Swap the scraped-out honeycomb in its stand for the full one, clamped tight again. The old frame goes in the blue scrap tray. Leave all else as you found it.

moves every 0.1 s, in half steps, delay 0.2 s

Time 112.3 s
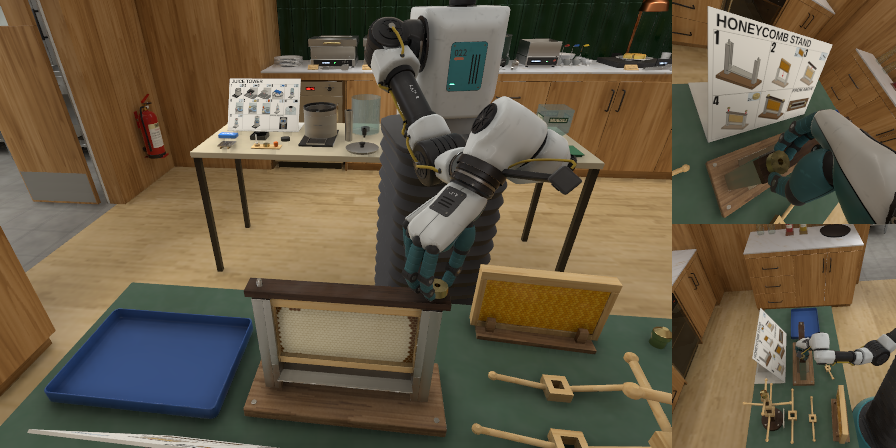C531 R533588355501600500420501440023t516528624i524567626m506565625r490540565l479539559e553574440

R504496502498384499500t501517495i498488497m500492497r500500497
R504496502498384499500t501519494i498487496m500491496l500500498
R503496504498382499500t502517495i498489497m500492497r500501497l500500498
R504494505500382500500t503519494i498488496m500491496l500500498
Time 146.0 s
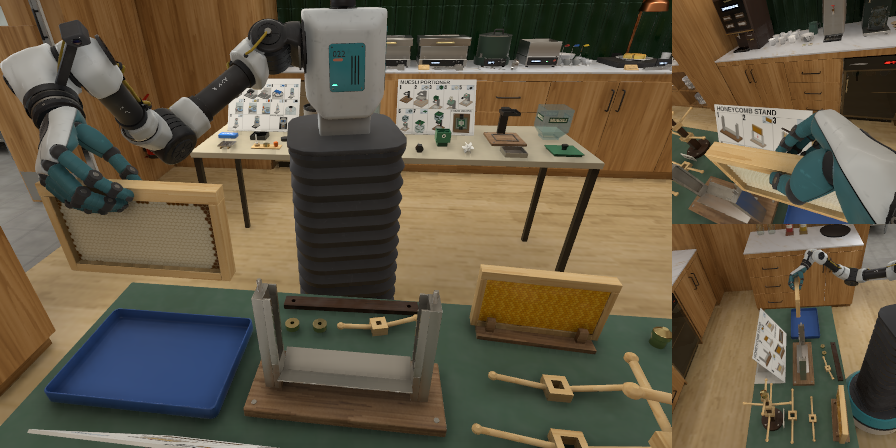C531 R431553361574567493491500400019t514529624i520563626m504564625r488556622l472558609e404565459

R473586526472500501500
R471590525470500500500
R471594525470502502500
R469592524471502503500
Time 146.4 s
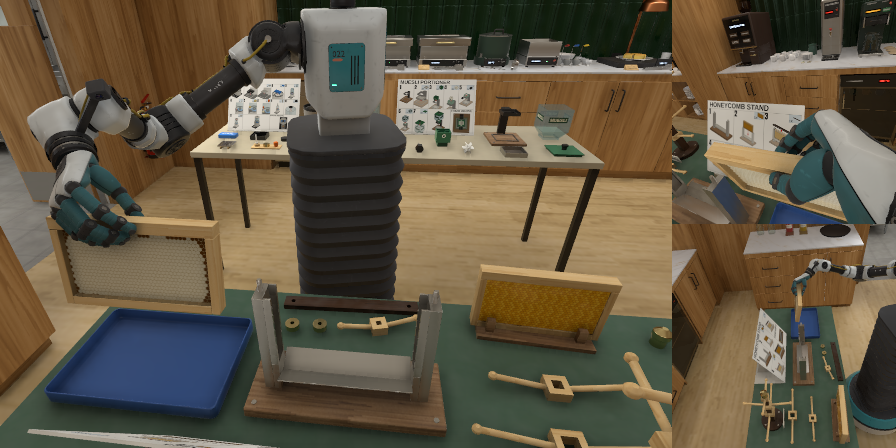C531 R425571366573566481492481402019t514529624i521563626m504563625r488556622l472558609e394567476

R471588525471502503500
R472584524472500501500
R474582523474500502500
R475580521474500502500
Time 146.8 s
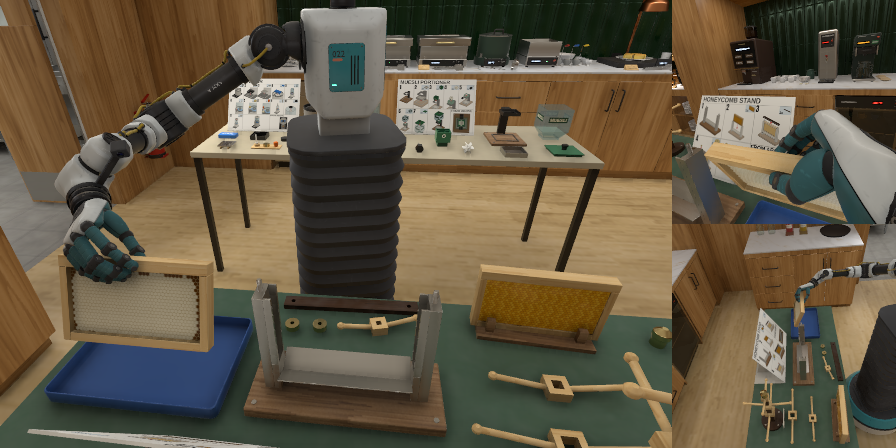C531 R419588370572562469492464407019t514529624i521563626m504563625r488556622l472558609e389566488

R481568519478500504500
R486548513483498502500
R493526510488498501500
R500508504
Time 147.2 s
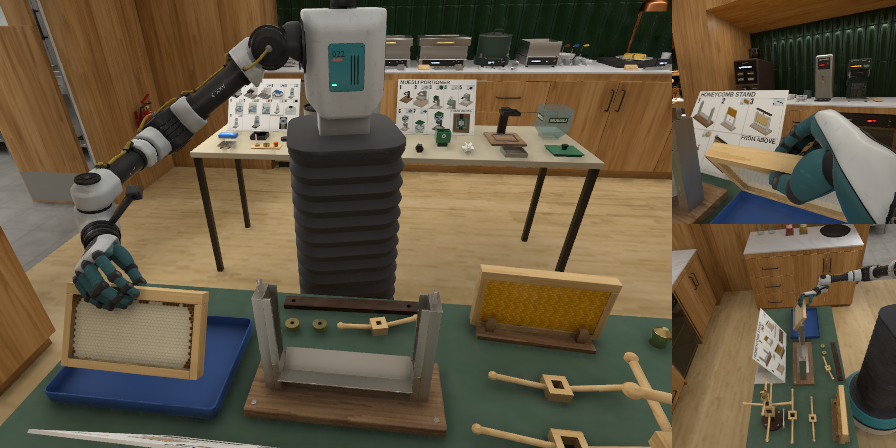C531 R412608374571556457491446416019t514529624i521563626m504563625r488555622l472558609e393572489

R504496502
hold
hold
hold
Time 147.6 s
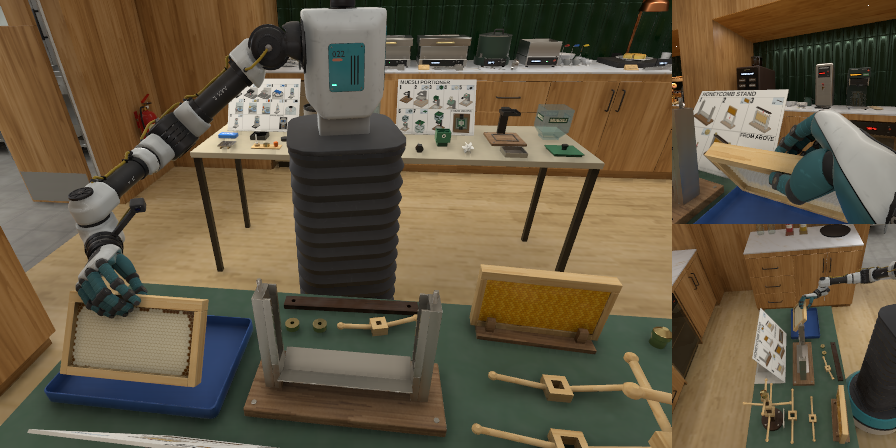C531 R411612375571553454492442419019t515529624i521563626m504563625r488555622l472558609e395574488

hold
R500496500
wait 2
Rt504528490m500493497r500498499
hold
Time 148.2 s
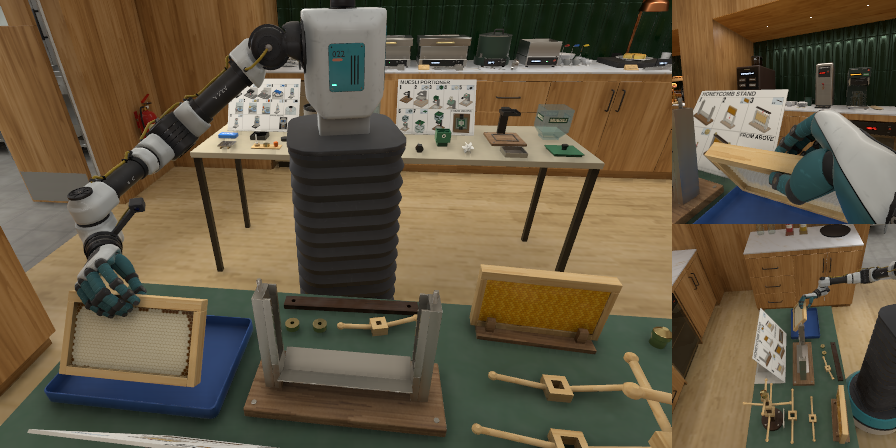C531 R411612375571554455492442419019t514529624i521563626m504563625r488555622l472558609e395574488

R504502502
R504518502
R504532502501502498500
R504532502
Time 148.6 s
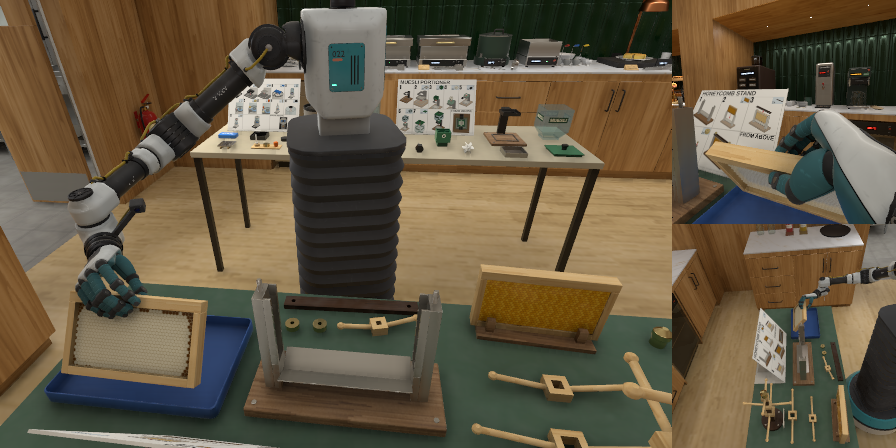C531 R411613375571554455492442419019t515529624i521563626m503563625r488555621l472558609e395574488

R504526502
R504520502
R503518504502500501500t501518495i500488496m501496498
R503510504t500503500i500498500m500499500r500499500
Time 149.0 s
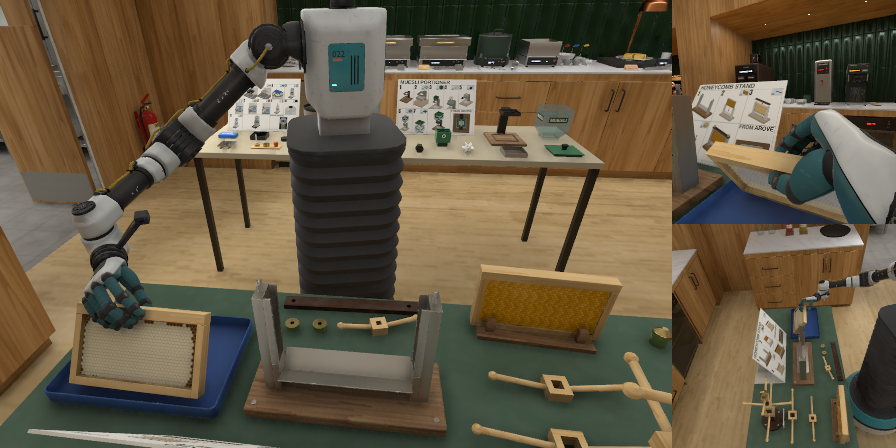C531 R411620375571553454491442419019t515529624i521563626m503563625r488555621l472558609e398578486

R501504503t500498500i500502500m500502500r500502500l500502500
R503504504t500497499i499504500m499504500r500504500l500504500
R502506505t501501499i500501500m500501500r500501500l500502500
R503508506t501499500i500502500m500502500r500502500l500502500
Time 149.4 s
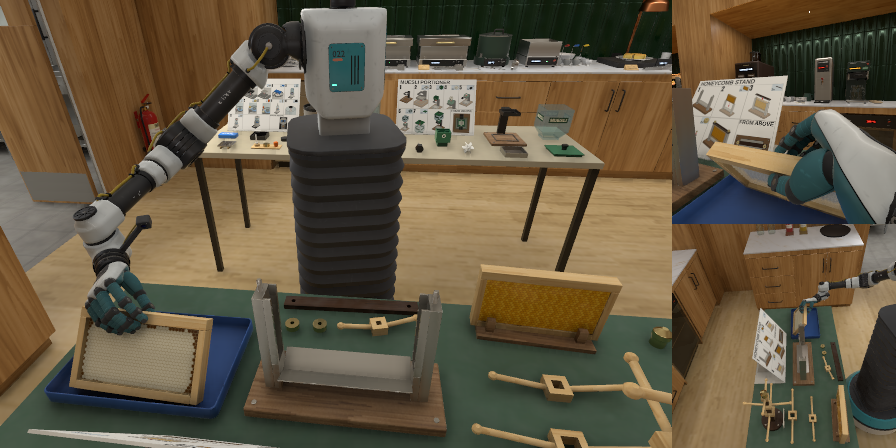C531 R411622375571554455491443419023t515526625i521564627m503564625r488556621l472559609e400579485

R503510506t500492500i500511499m500510500r500511500l499514500
R503510506t500490500i500511499m500509500r500517500l499515500
R503508504i500507499m501506500r500512500l500512500
R504508502t500493499i500504499m501504500r500511500l501508500
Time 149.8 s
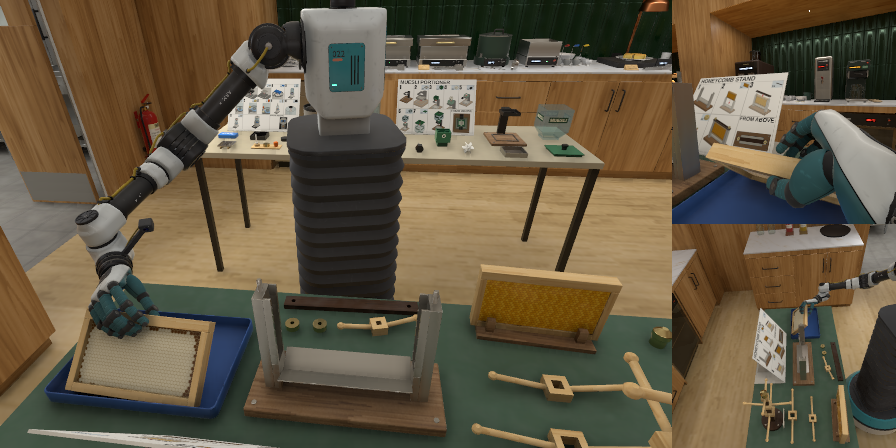C531 R412625376571554455491443418035t515521625i520571626m503571625r488564621l471569610e401580485

R504510502t500493499i500505500m501506500r500509500l501508500
R503510504r500507500l501506500
R501510503t501494500i500505500m500506500r500506500l501505500
R502510501
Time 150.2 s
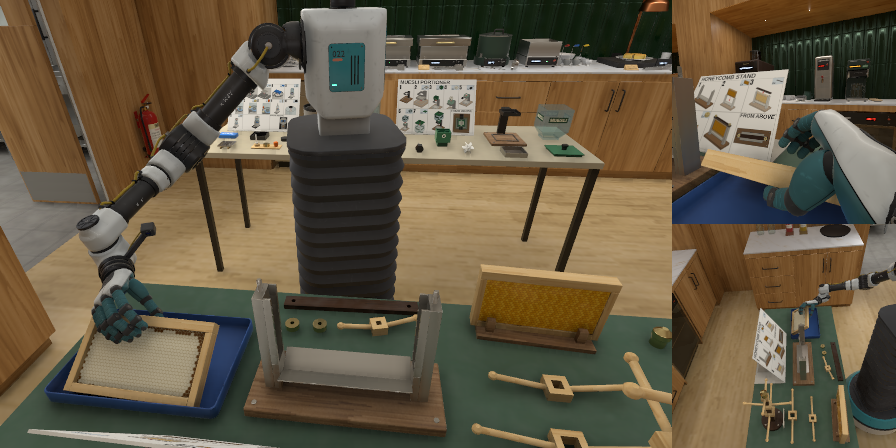C531 R412628377571554455491443419053t515510624i521579625m504578625r488579621l472581610e402581484

R504512502t501496500i500505500m500505500r500505500l500505500
R504512502l500503500
R503514504t501496500i500505500m500505500r500505500
R502512501l500502499
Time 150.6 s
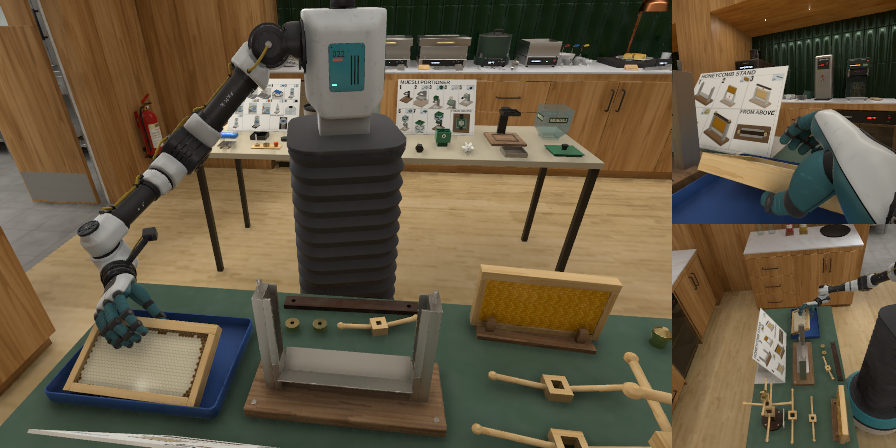C531 R412631377571554455491443419064t515505624i521584625m504584625r488584621l472587610e404582482

R503512499t500496501i500505500m500505500r500505500l500505498
R501512498l500504499
R501514498t500497500i500505500m500505500r500505500l500505498
R501514498
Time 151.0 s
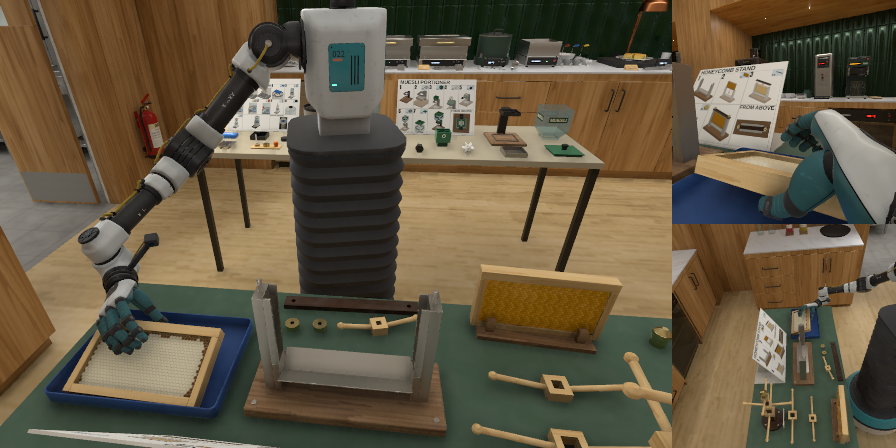C531 R412635377571554455491443418075t515499624i521589625m504589625r487590622l472591608e406582479

R504512497t500497500i500505500m500505500r500505500l500504498
R502512496
R502510496l499505498
hold
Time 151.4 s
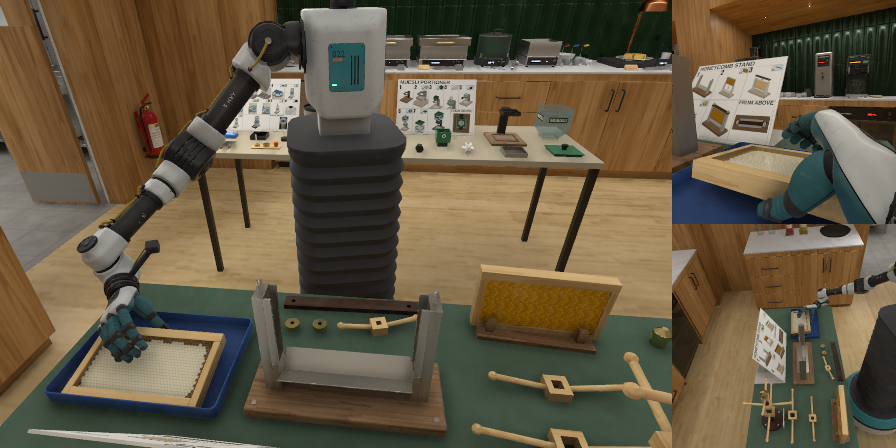C531 R412638376571554455491443419085t515495624i521595625m504595625r487595622l473593608e408582474

Rt501503501
Rt500503501
Rt500504501
Rt500504500
Rt500504500
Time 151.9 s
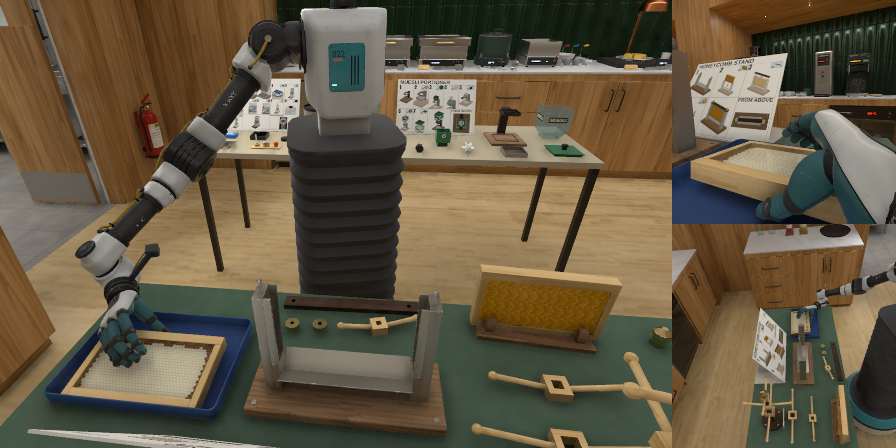C531 R411640375571554455491443418087t515494624i521596625m504596625r487596622l472595607e410581469

R505492503t500504500
hold
hold
hold
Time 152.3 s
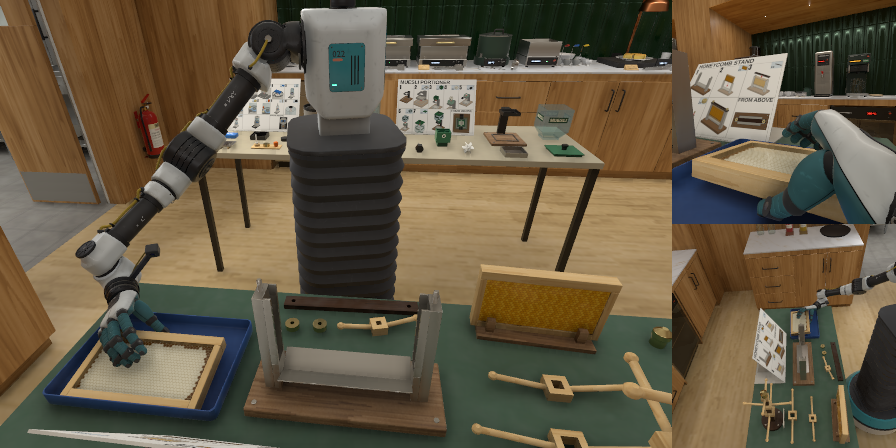C531 R412640375571554455491443418084t515497624i521596625m504596625r487596622l472595607e410581470

R503494506t500501501m500501500r500501500l500502499
R506494510
R504494514
R504494514t500501500
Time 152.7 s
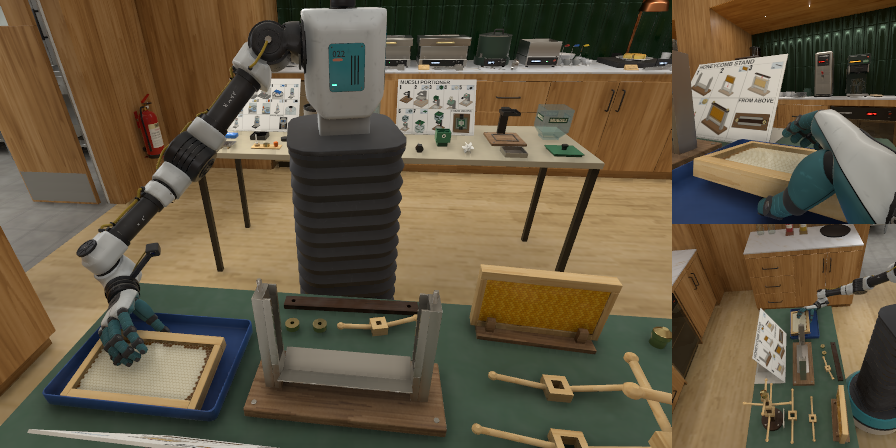C531 R412640376571554455491443418084t515498625i521596625m504596625r487597622l473596607e410582471

R503494515t500499499
R502492517t500498499
R502486517
R504478514
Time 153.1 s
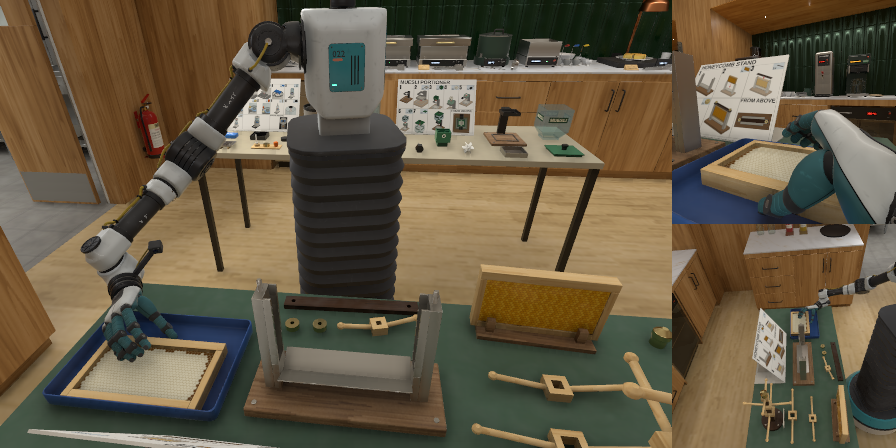C531 R412639378571554455491443418083t515499625i521596625m504597625r487597622l473596607e408583476

R504464509
R503456506
R503468504
R504486502
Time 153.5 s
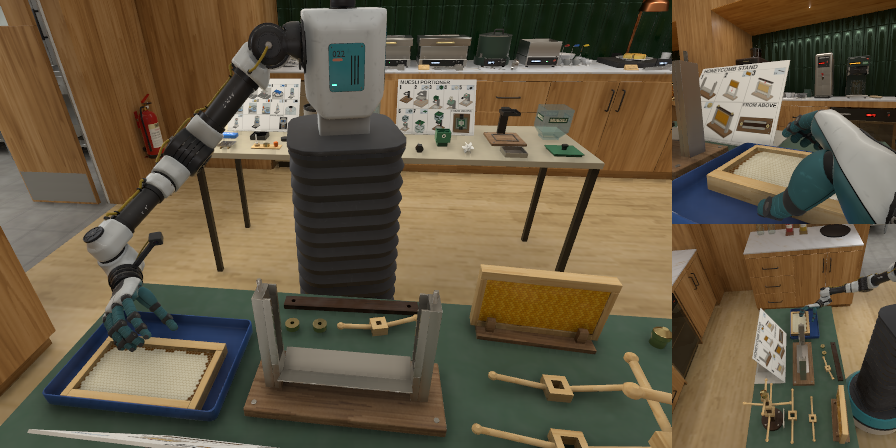C531 R412634380571554455491443418084t515497624i521596625m504597625r487597622l473596607e405583483

hold
R502496501
R506494501t500507500i500494500m500494500r500494500l500494502
R524482501504502500500t500513500i500488500m500488500r500488500l500489503
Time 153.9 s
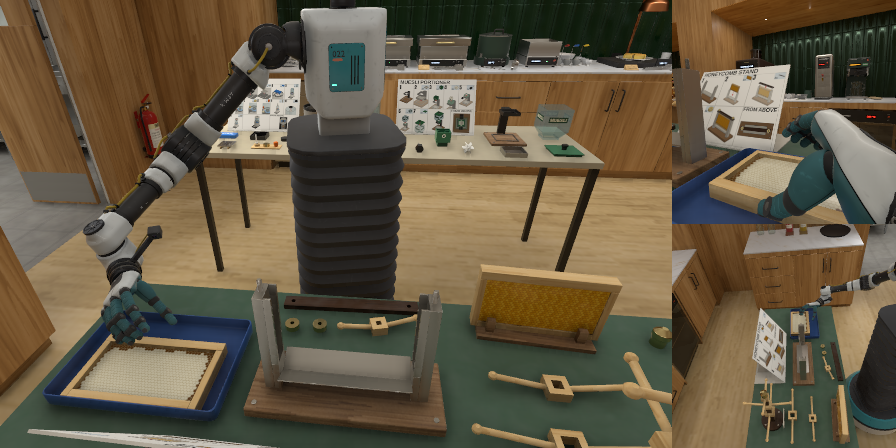C531 R413632381571554455491443418084t515497624i521596625m504597625r487597622l473596607e402582486

R546470499512504499500t500513500i500489500m500488500r500488500l500494502
R564458500517504498500t500503500i500499500m500499500r500494500
R574454501518504496500t500501500i500499500m500499500l499502499
R572454500516504495500t500506500i500496500m500498500r500498500l499500499
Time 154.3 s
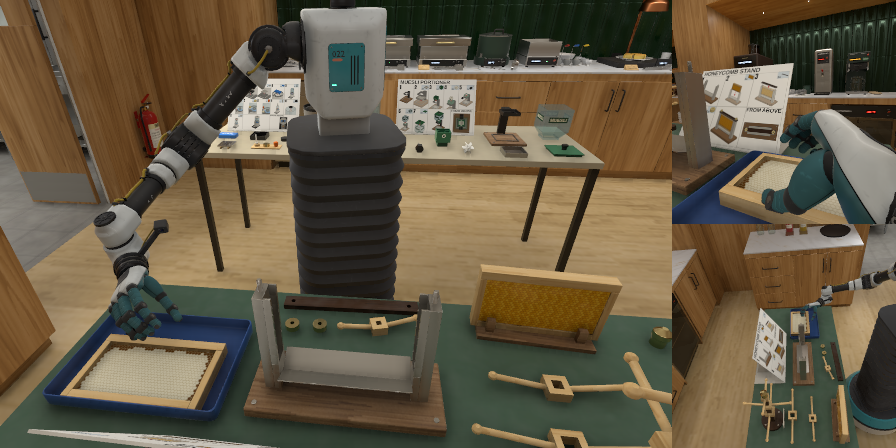C531 R418628380571556456489447416061t515509624i521585625m504585625r487585622l473584611e401582490

R559460499514504496500t501518499i500489500m500493500l499500499
R548466498513504498500t500501500i500499500m500499500r500499500l499503498
R547468497513504498500t500496500i500501500m500498500r500499500l499503498
R551464497513504498500l499503498
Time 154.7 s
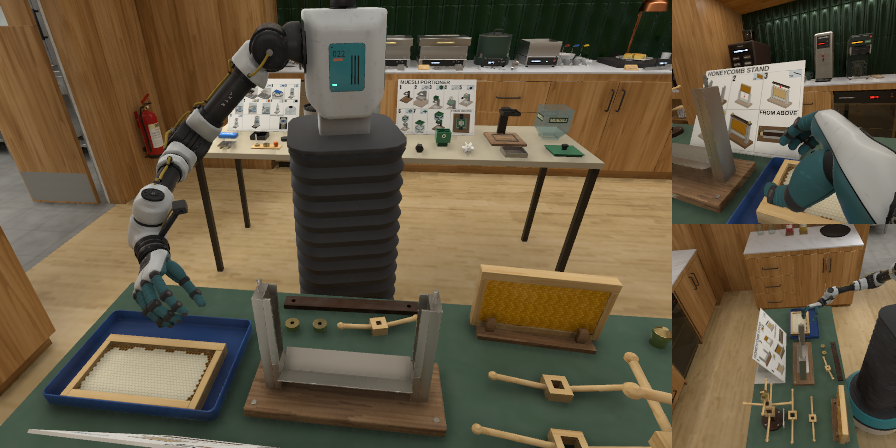C531 R432620381571558461486458411047t516519624i521579626m504582625r487583622l473581611e399582497

R553458498514506496500t500497500l499503498
R554454497514506496500l499503498
R558448497515506497500l499504498
R567436497520506497500l499504498
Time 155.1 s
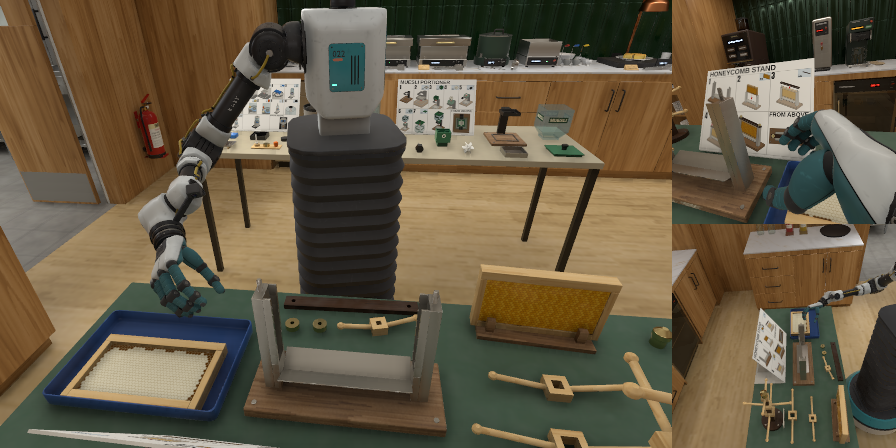C531 R442613380572560464482467407055t515512624i521582626m504582625r487583622l473581611e406588500

R572422497522506496500l499504498
R569414498523508494500l499503498
R564414498523508494500l499503498
R563416497522506496500l499503498
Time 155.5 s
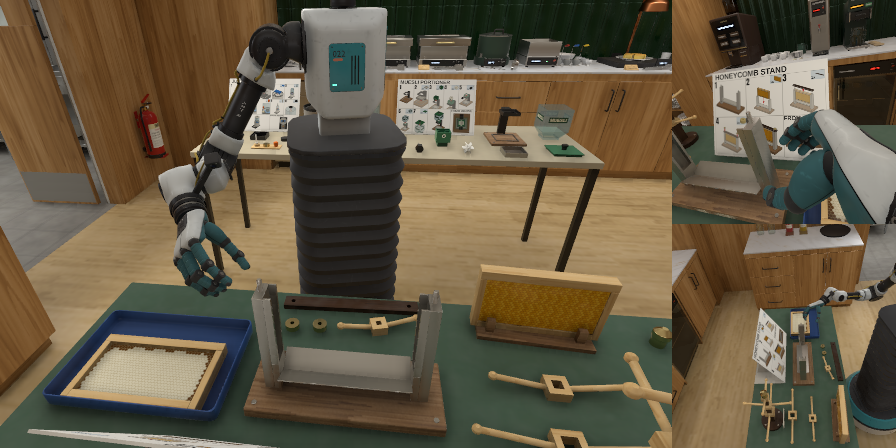C531 R455599380572563470477481405055t515512624i521582626m504582625r487583622l473581611e416595496

R556426498520504497500l499504498
R543442500515504497500l499504498
R529460501510502498500l499504498
R515478501l499504498
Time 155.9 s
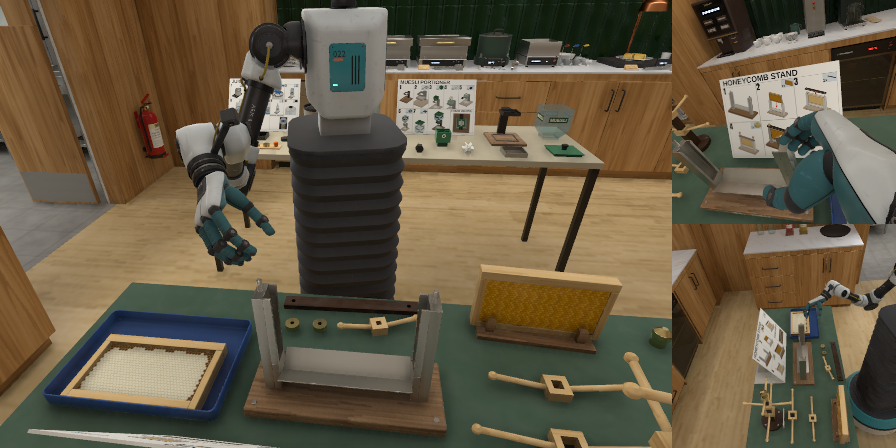C531 R467583379573564476472496404055t515512624i521582626m504582625r487583622l473581611e431600483

R506494501502500501500l499503498
R502498501l499503498
Rl499503498
Rl499504498 B500502500
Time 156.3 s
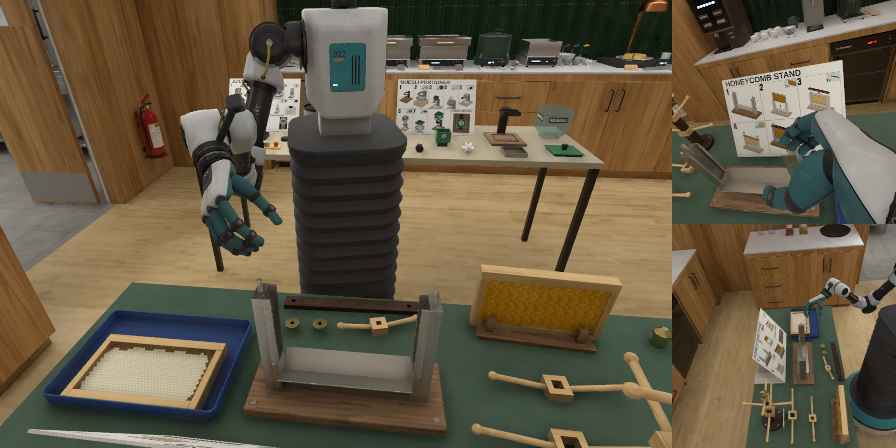C531 R469580379573565478471500404055t515512624i521582626m504582625r487583622l473581611e437600478

Rl499504498 B500507501
Rl499504498 B500515503
R508496502500500500500l499504498 B500524504
Rl499503498 B500533506
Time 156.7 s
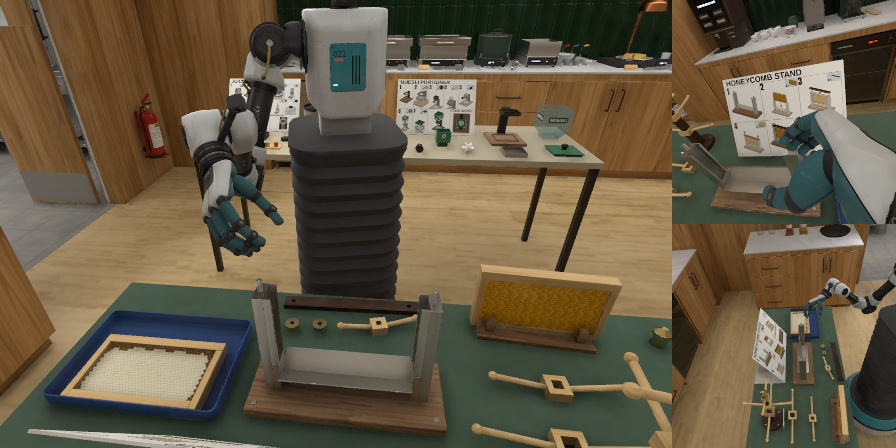C531 R471580379573564478471500404055t515512624i521582626m504582625r487583622l473581611e439600477

Rl499503498 B500540507
Rl499503498 B500547508
Rl499504498 B500554509
Rl499504498 B500560511
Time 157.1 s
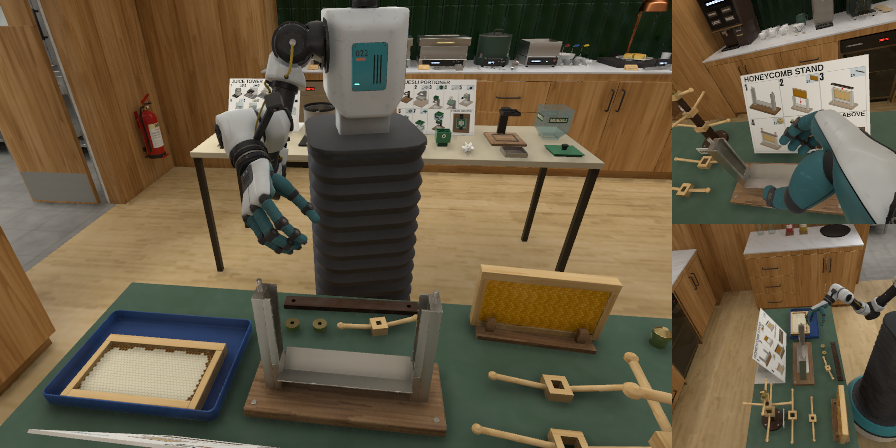C531 R489580380574564479473500404055t515512624i521582626m504582625r487583622l473581611e453600477

Rl499504498 B500563511
Rl499504498 B500566512
Rl499503498 B500567512
R499498502l499503498 B501569512
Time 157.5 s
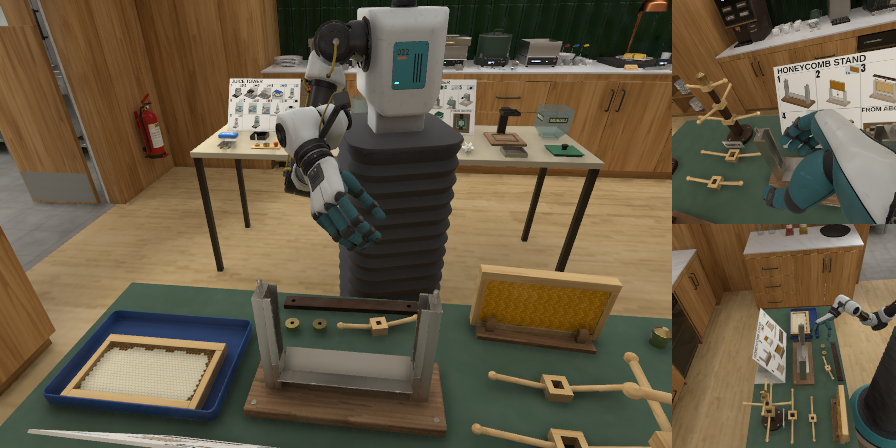C531 R518580383574564481476500403055t515512624i521582626m504582625r487583622l473581611e478600479

Rl499503498 B501568512
Rl499504498 B500567512
Rl499504498 B500564511
Rl499504498 B500561510
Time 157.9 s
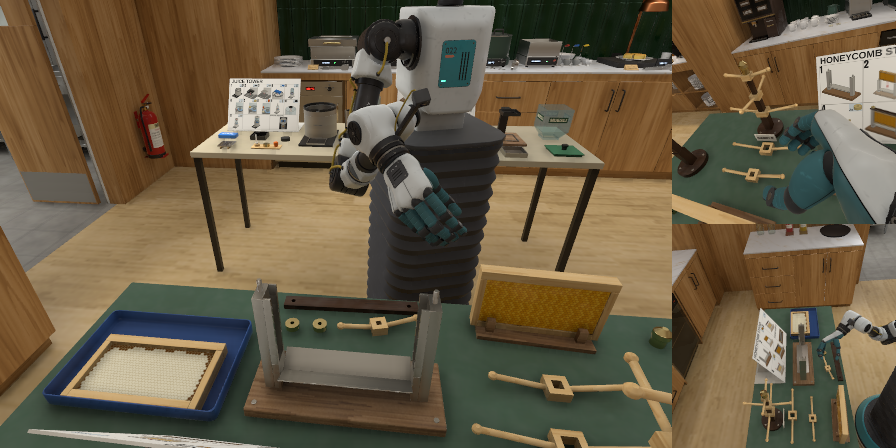C531 R551580386575564484479500402055t515512624i521582626m504582625r487583622l473581611e507600481

Rl499504498 B500557510
Rl499504498 B500550509
Rl499503498 B500543508
Rl499503498 B500536506
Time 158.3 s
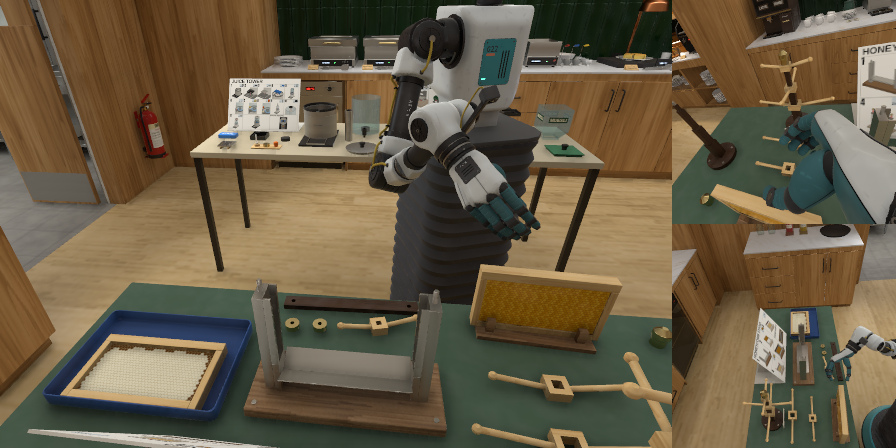C531 R580580390575565486482500402055t515512624i521582626m504582625r487583622l473581611e533600483

Rl499503498 B500527505
Rl499504498 B500519503
Rl499504498 B500510502
Rl499504498
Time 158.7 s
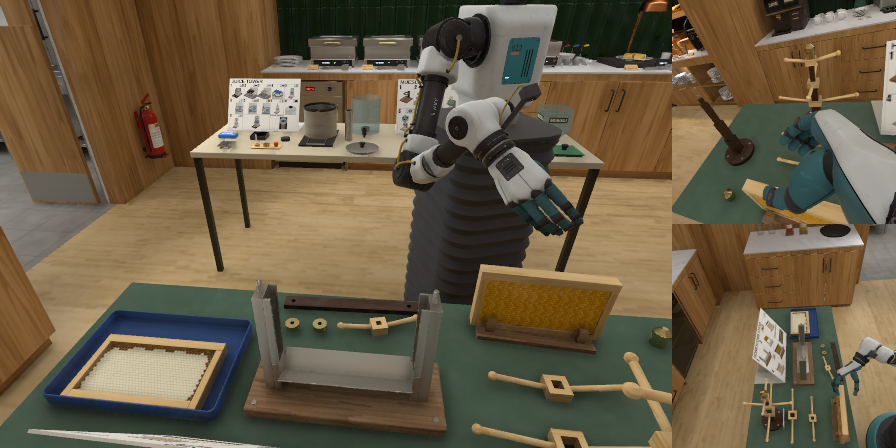C531 R596580393575565488484500401055t515512624i521582626m504582625r487583622l473581611e549600486

Rl499504498
Rl499503498
Rl499503498
Rl499503498
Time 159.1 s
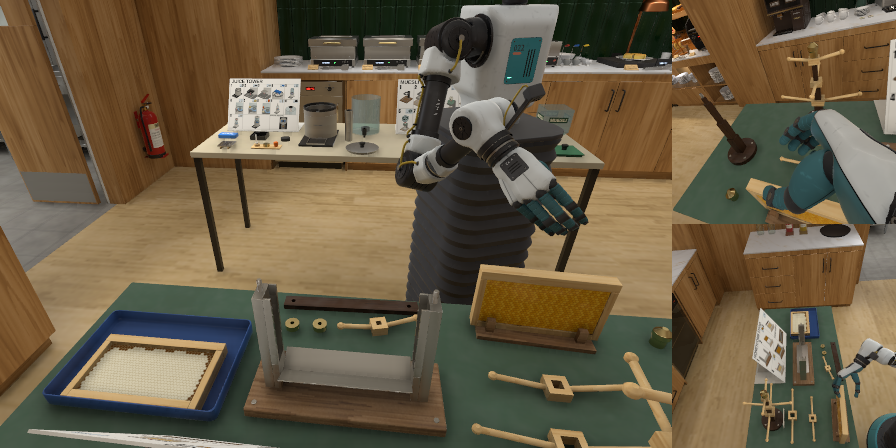C531 R597580393576564488484500401055t515512624i521582626m504582625r487583622l473581611e552600486

Rl499504498
Rl499504498
Rl499504498
Rl499504498
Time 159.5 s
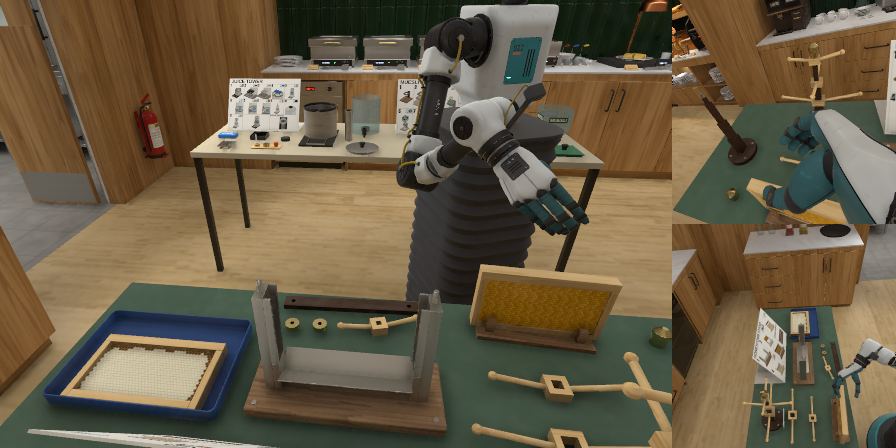C531 R598580393576564488484500401055t515512624i521582626m504582625r487583622l473581611e552600486

Rl499503498
R504500502l499503498
R504516502l499503498
R502538501l499504498
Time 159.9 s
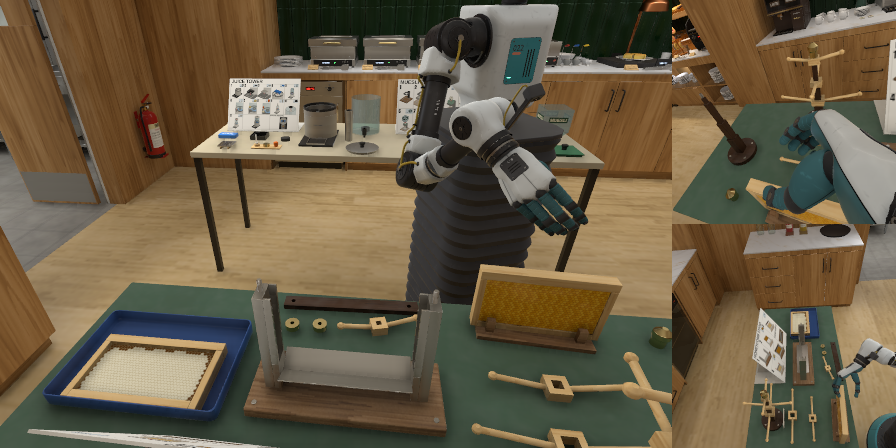C531 R597580393576564488484500401055t515512624i521582626m504582625r487583622l473581611e552600486

R499560502l499504498
R499574502l499504498
R499576502l499504498
R499570502l499503498
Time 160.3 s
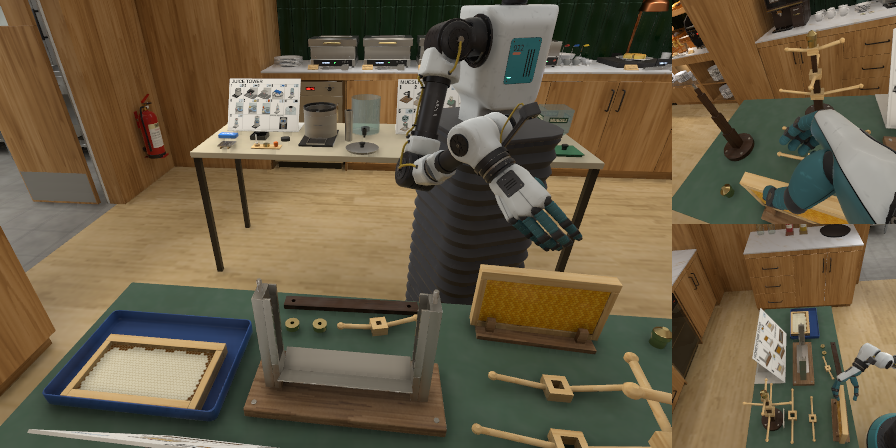C531 R597590393576564488484500401055t515512624i521582626m504582625r487583622l473581611e552601490

R501558503l499503498
R502542501l499503498
R502522501l499504498
Rl499504498
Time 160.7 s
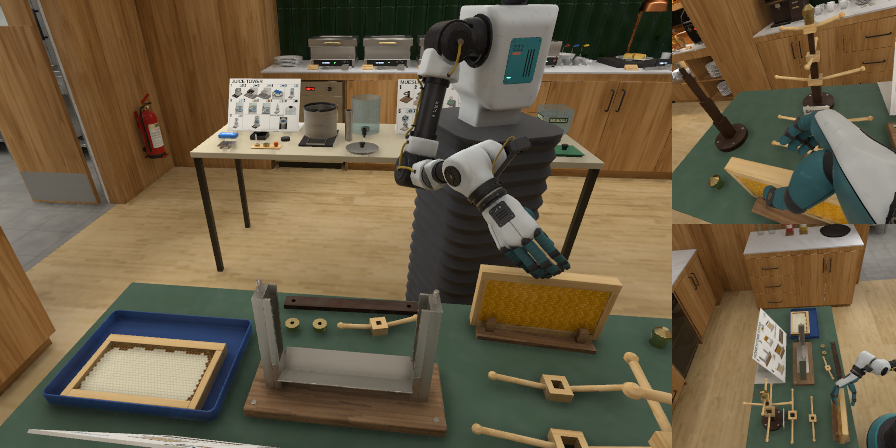C531 R597604393576564488484500401055t515512624i521582626m504582625r487583622l473581611e553604497

Rl499504498
Rl499504498
Rl499503498
Rl499503498
R502498501l499503498
Rl499504498
Rl499504498
R502498501l499504498
Rl499504498
Rl499504498
R502510501t500504500i500498500m500499500r500498500l499501498
R502532501t501516498i500493499m500496499
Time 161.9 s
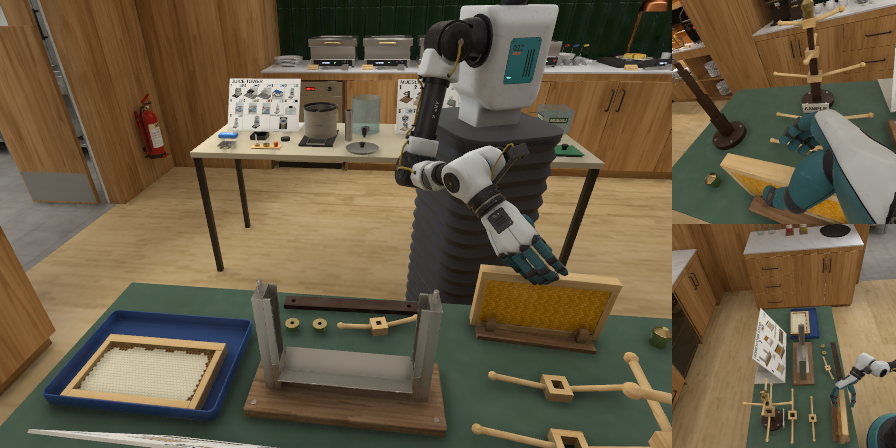C531 R597606393576564488484500401055t515512624i521582626m504582625r487583622l473581611e553604498

R504546502t500504500i500495500m500496500r500496500l500498498
R504542502t500509499i500494500m500496500l500499499
R502530501t499495501i500500501m500499501
Ri500501500r500499500
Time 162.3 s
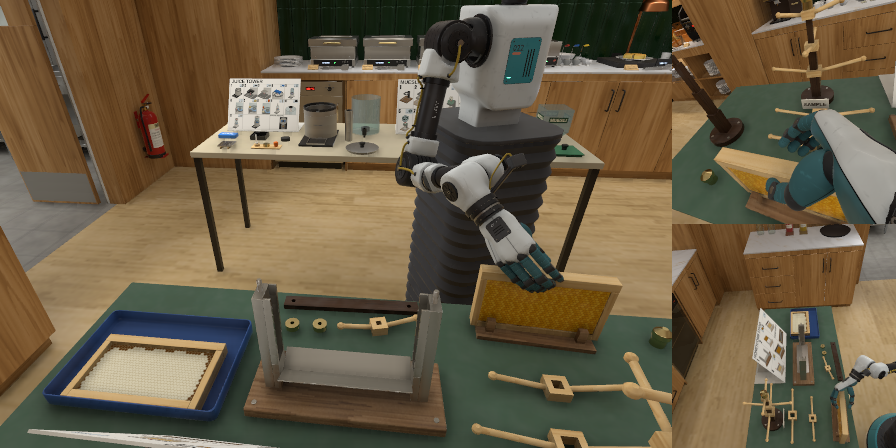C531 R597612393576564488484500401041t516522624i521577625m504579625r487580622l473581609e554605500

hold
hold
Rt500505500i500495500m500494500r500495500l500495500
hold
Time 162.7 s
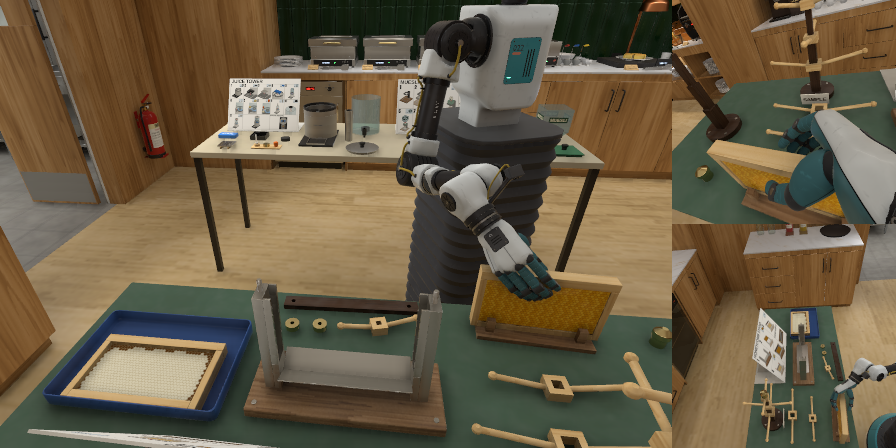C531 R597616393576564488484500401045t515517624i521577625m504578626r488578622l473580609e555605501

Rt500505500i500495500m500494500r500495500l500495500
Rt500504500i500495500m500494500r500495500l500495500
Rt500504500i500495500m500494500r500495500l500495500
Rt500504500i500495500m500494500r500495500l500495500
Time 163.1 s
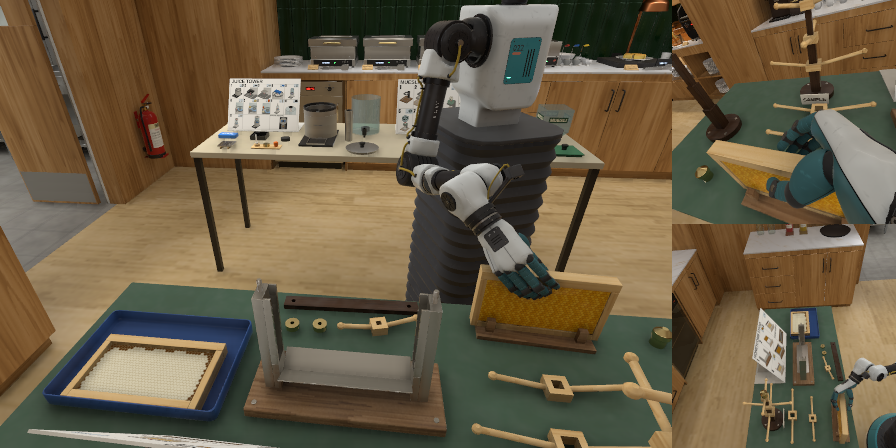C531 R597616393576564488484500401034t515522625i521572625m504571626r488573622l473575609e555605501

Rt500505500i500494500m500494500r500495500l500495500
Rt500505500i500494500m500499500r500495500l500495500
Rt500505500i500494500r500495500l500495500
Rt501507498i500496499m500497499r500492500l500493500
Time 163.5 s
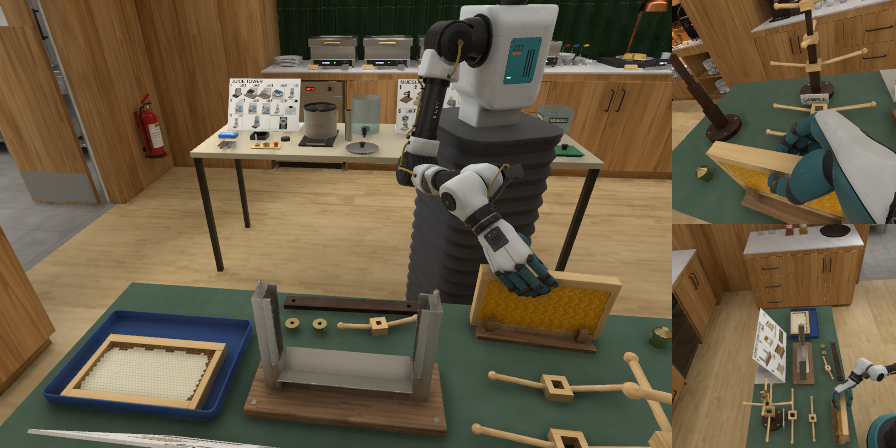C531 R597616393576564488484500401023t515527625i521565626m504565626r488566622l472568609e555605501

Rt502520493i500489496m500492497
Rt503531487i500483493m500489496r500496500
Rt504534485i499482493r501494498
Rt504534485i499481493m501489496r501493497l500498499
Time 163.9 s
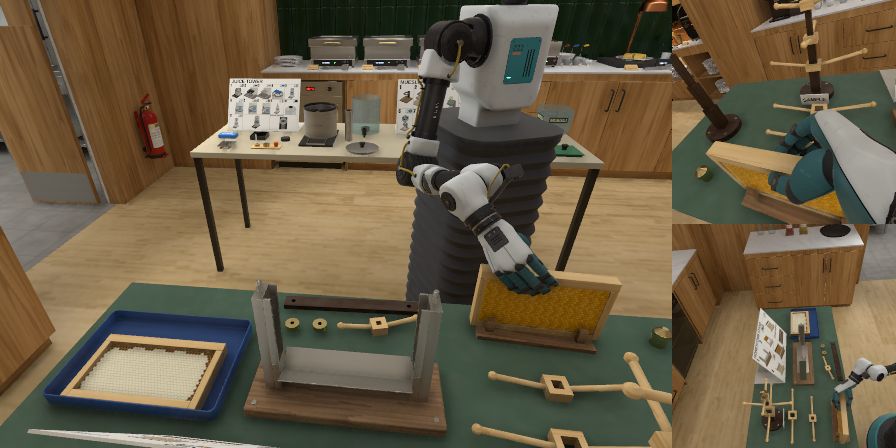C531 R597616393575564488484500401019t515529624i521563625m504563625r487561623l472561609e555605501

hold
Rt503533486
Rl501499500
R504482502
R502454501
R501422498
R495402497500500500500
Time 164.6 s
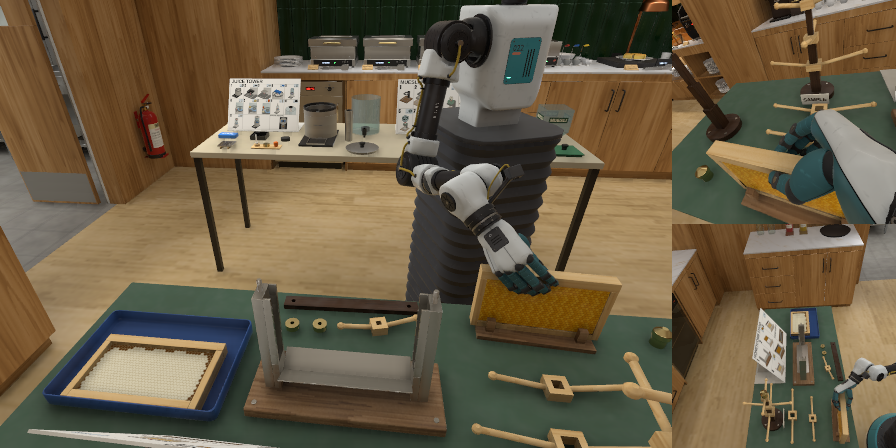C531 R597616393575565488485500401019t515529624i521563625m504563626r488560622l473560609e555605501

R485398490503498499500
R470398475504494500500
R456402463504490502500
R445404455505490503500
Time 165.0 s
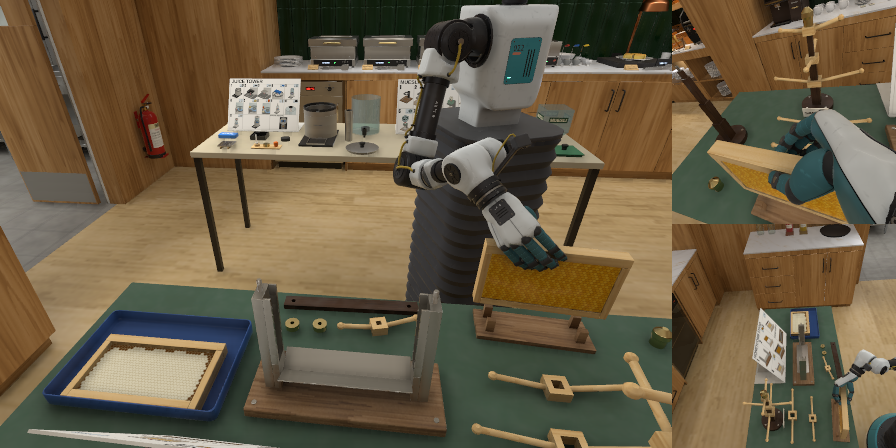C531 R595599392576564489485501401019t516529624i521563625m504563626r488560622l473560609e550602494

R440406450505490503500
R442408451505490503500
R442404451505488503500
R443406454505490503500
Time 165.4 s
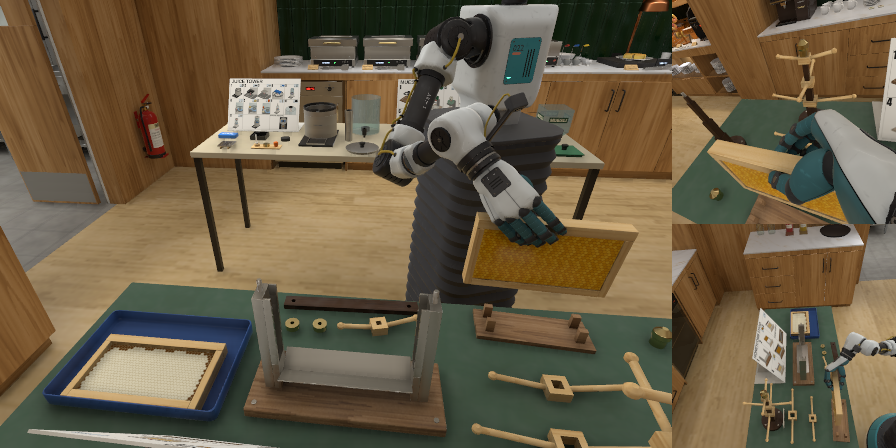C531 R585580383575566497491505400019t516529624i521563625m504563626r488560622l473560609e535589478

R443408454505490503500
R445410455505490503500
R452420459504492502500
R464438470502494501500
